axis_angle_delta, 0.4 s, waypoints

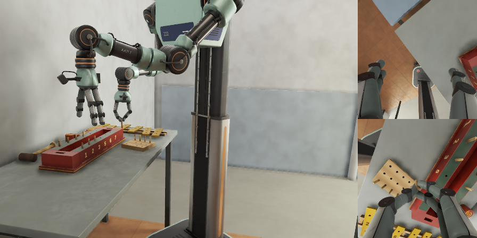R 242 -301 930, 9 2 -100, 93 -35 8, 0, tips 0 -8 145, 12 9 147, -12 3 144. L 601 154 1055, 0 0 -100, 0 -100 0, 126, tips 0 75 145, 12 -74 147, -12 -74 147. Base. Camera 923 969 1222, -63 -75 -20, -77 64 2

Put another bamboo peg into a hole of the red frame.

right position: 8.1 -3.7 -0.6; rotation: -0.48 -0.86 0.16 0.2; thumb: 0.0 0.5 -0.2; index: 0.0 -0.9 -0.4; middle: 0.0 -0.1 0.0
left position: 0.0 0.0 0.0; rotation: -0.74 0.66 -0.12 0.1
base: 0.0 0.0 0.0
